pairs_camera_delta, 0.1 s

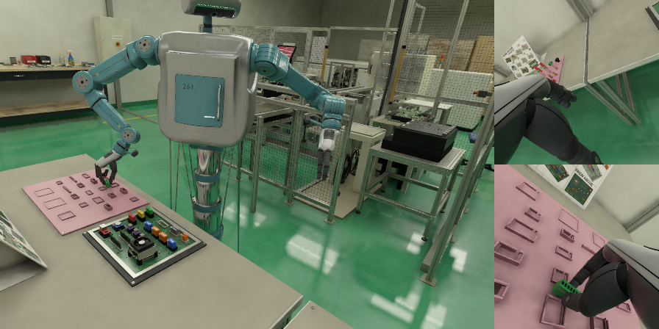R -603 73 1302, -11 93 35, -86 8 -50, 1, tips 15 34 124, 16 56 125, 6 43 72. L 252 16 1038, -6 92 38, 21 -36 91, 96, tips 15 12 123, 21 -106 124, 4 -106 125. Base. Camera 622, 6 -92 -38

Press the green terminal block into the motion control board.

R: position x=+0 y=+0 z=+0 grip=-1 thumb thumb_x=+1 thumb_y=+14 thumb_z=-4 index index_x=+2 index_y=-12 index_z=-5 middle middle_x=+0 middle_y=+0 middle_z=-3 | base forward=+0 left=+0 turn_left=+0.0
